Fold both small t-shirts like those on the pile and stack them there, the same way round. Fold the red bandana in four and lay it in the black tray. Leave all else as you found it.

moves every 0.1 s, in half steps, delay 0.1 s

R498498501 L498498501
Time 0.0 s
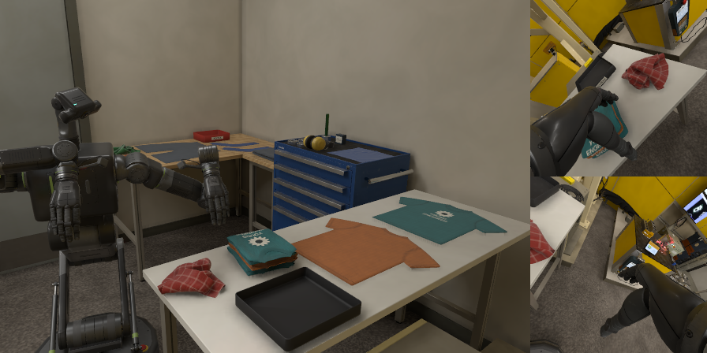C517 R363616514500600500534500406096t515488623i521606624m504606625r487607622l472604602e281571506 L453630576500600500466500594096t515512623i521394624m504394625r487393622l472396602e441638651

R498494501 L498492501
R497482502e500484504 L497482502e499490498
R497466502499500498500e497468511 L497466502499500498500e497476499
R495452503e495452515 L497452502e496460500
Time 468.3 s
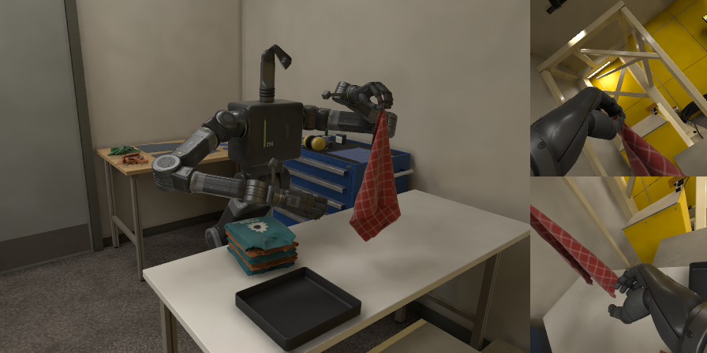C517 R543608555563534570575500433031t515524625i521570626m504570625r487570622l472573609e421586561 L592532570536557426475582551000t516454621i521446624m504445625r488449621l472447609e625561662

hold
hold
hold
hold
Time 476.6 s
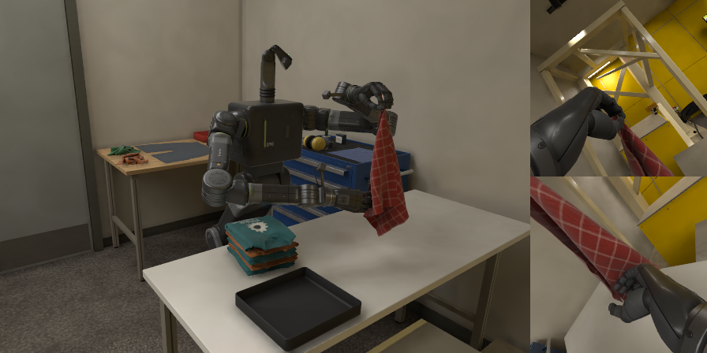C517 R588608580564514576576500436026t515527625i521567625m504567625r487568622l472569609e461599556 L592532570536557426475582551000t516454621i521446624m504445625r488449621l472447609e625560662

R500496504499494498500
hold
hold
hold
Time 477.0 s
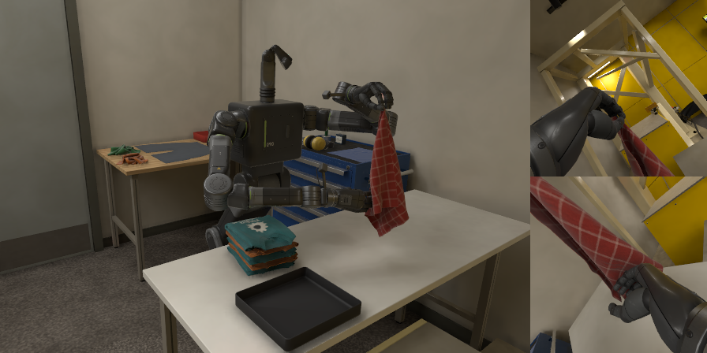C517 R588608580561514578579500438026t515527625i521567625m504567625r487568622l472569609e461601557 L592532570536557426475582551000t516454621i521446624m504445625r488449621l472447609e625560662

hold
hold
hold
R498498501500506500500
R497498502500512500500
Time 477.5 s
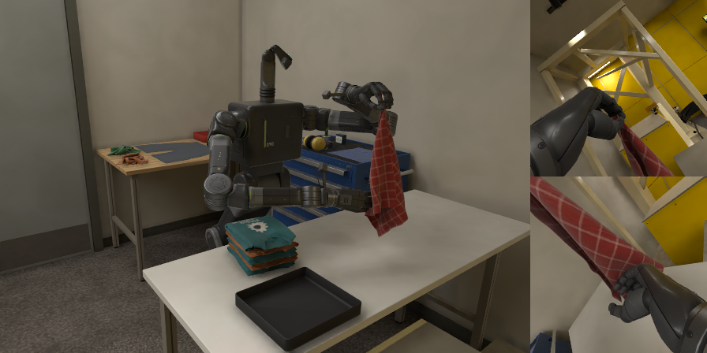C517 R588608580561514578579500438026t515527625i521567625m504567625r487568622l472569609e461601557 L592532570536557426475582551000t516454621i521446624m504445625r488449621l472447609e625560662

R495498503500518500500
R493498504500520500500
R492496502500522500500
R492498502500524500500
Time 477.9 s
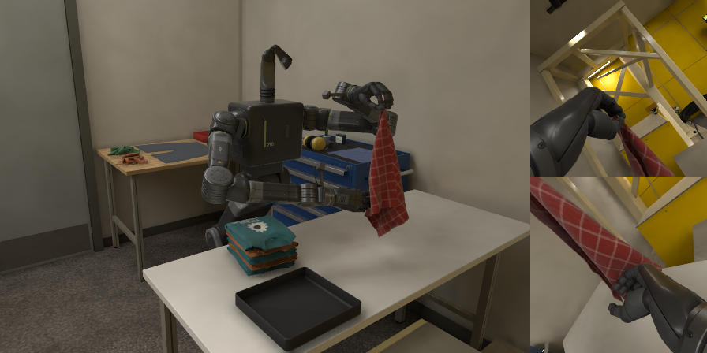C517 R587608580570514570571500429026t515527625i521567625m504567625r487568622l472569609e462587551 L592532570536557426475582551000t516454621i521446624m504445625r488449621l472447609e625560662

R492498502500526500500
R493500504500526500500
R495498503500526500500
R496498505500528500500
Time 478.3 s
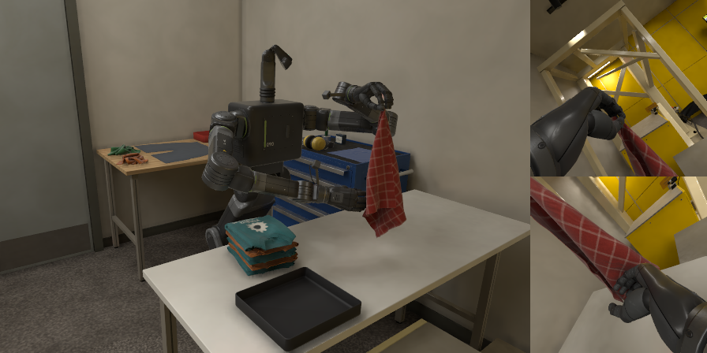C517 R587608580581514556557500418026t515527625i521567625m504567625r487568622l472569609e465580548 L592532570536557426475582551000t516454621i521446624m504445625r488449621l472447609e625560662

R496498505500528500500e528492500
R498498504500528500500
R499496503500528500500
R499498505500530500500
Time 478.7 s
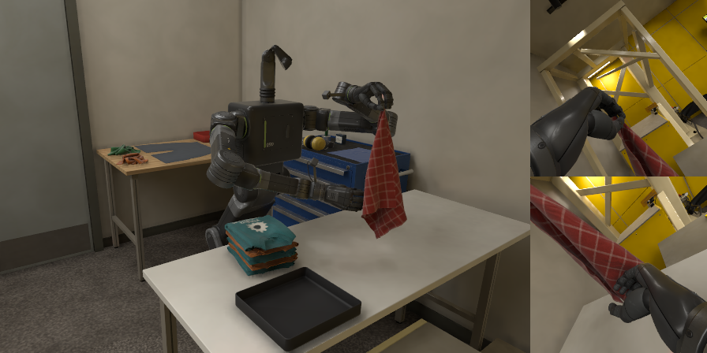C517 R586608579591514540540500408026t515527625i521567625m504567625r487568622l472569609e470579549 L592532570536557426475582551000t516454621i521446624m504445625r488449621l472447609e625560662

R497498506500530500500
R497498506500528500500
R499498503500526500500
R499498503500524500500
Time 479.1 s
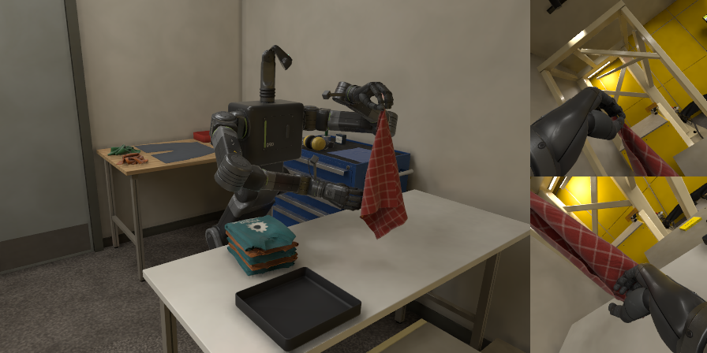C517 R586608579597514521521500402026t515527625i521567625m504567625r487568622l472569609e476584551 L592532570536557426475582551000t516454621i521446624m504445625r488449621l472447609e625560662

R499498503500522500500
R499498505500520500500
R499498503499520498500
R499496503499516498500e526510513
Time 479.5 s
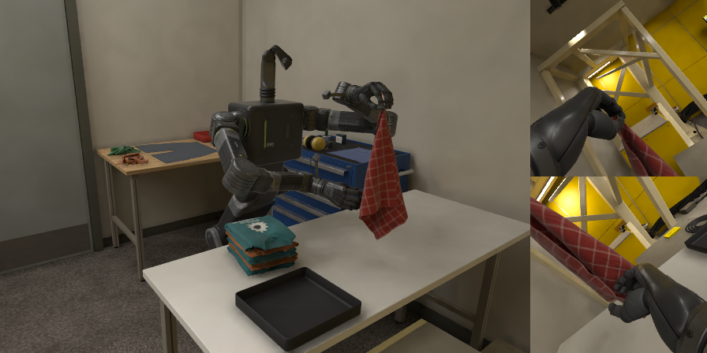C517 R587608579599514506506500400026t515527625i521567625m504567625r487568622l472569609e482588554 L592532570536557426475582551000t516454621i521446624m504445625r488449621l472447609e625560662

R499498503500510500500
hold
hold
hold
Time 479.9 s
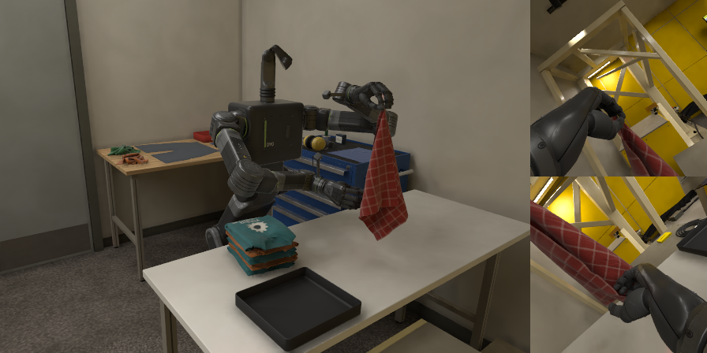C517 R587609579599514500500500400026t515527625i521567625m504567625r487568622l472569609e484588555 L592532570536557426475582551000t516454621i521446624m504445625r488449621l472447609e625560662

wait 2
R503498501t500501500i500499500m500499500r500499500
R508498502t500502500i500497500m500498500r500498500l500498500
R511498503t500505499r500494500l500494500
R510500501t500502500m500498500r500497500l500497500
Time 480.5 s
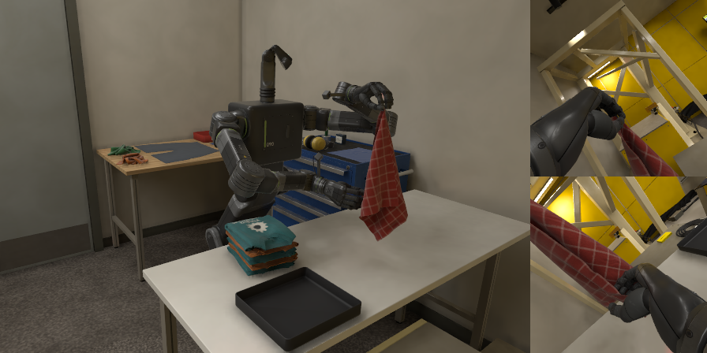C517 R588608579599514500500500400023t515528625i521566626m504566625r487566622l472568609e485589556 L592532570536557426475582551000t516454621i521446624m504445625r488449621l472447609e625560662

R507500500t500503500i500498500r500495500l501495500
R506500499t501507498i500496499m500498499r500496500
Rt500503500i500496500m500495500r500498500l500498500
R499498498t500502500i500498500m500499500r500498500l500497500
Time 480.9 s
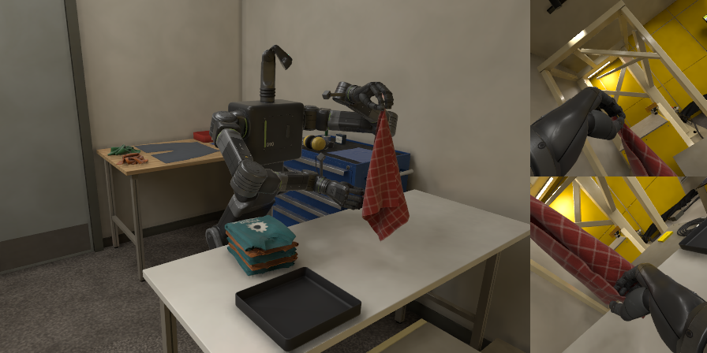C517 R590609579599514500500500400014t516534623i521562625m504564625r487560622l473563609e486589556 L592532570536557426475582551000t516454621i521446624m504445625r488449621l472447609e625560662

Rt500507498i500496499m500498499r500498500
Rt500502500i500496500m500496500
Ri500499500m500499500r500497500l500497500
R497498499t500504499i500497499m500498500
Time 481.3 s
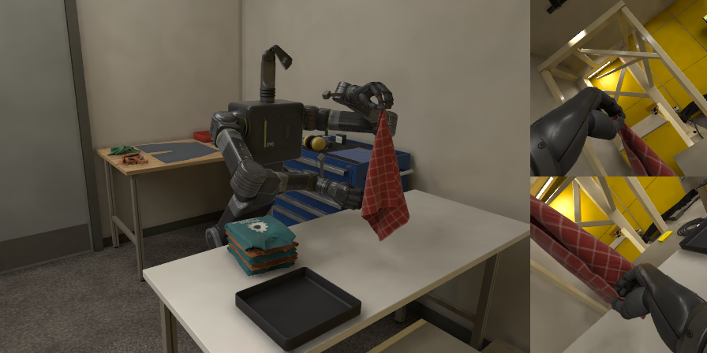C517 R590609579599514500500500400007t516537623i521558625m504560625r487558622l473560609e486589556 L592532570536557426475582551000t516454621i521446624m504445625r488449621l472447609e625560662

Rt500498501i500501500m500501500r500500499l500500499
Rt500503499i500498500m500499500r500497500l500498500
Rt501508497i499495499m500497499
Rt501514495i499492497m500495498r500497500l500497500
